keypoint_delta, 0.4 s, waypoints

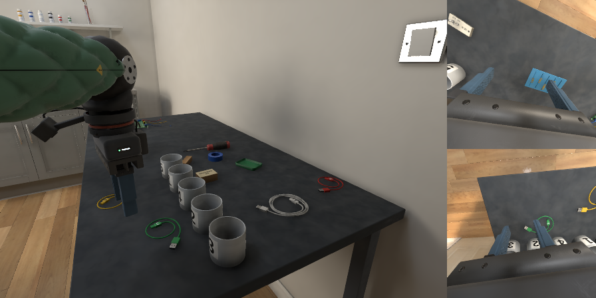R -169 218 353, 0 100 -1, -58 0 82, 49. L -386 223 872, 0 100 0, -56 0 83, 110. Base. Camera 360, 0 34 94, 100 1 0

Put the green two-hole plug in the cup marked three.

R510583617498501507501500497 L500500499500499501500499501 B500500500
